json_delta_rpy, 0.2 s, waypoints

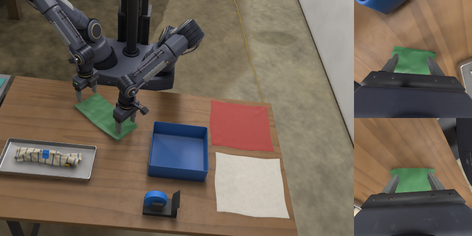R 323 -158 44, 0 0 -100, -82 57 0, 78. L 478 35 43, 0 -1 -100, 82 -57 1, 78. Base. Camera 1541 139 1248, -68 7 -73, -3 99 12

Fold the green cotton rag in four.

{"right": {"position": {"x": 11.5, "y": 0.2, "z": 6.4}, "rotation": {"roll": 0.4, "pitch": -0.3, "yaw": 7.5}, "grip": 0.68}, "left": {"position": {"x": -11.3, "y": 0.5, "z": 6.3}, "rotation": {"roll": 0.0, "pitch": 0.1, "yaw": 7.5}, "grip": 0.67}}
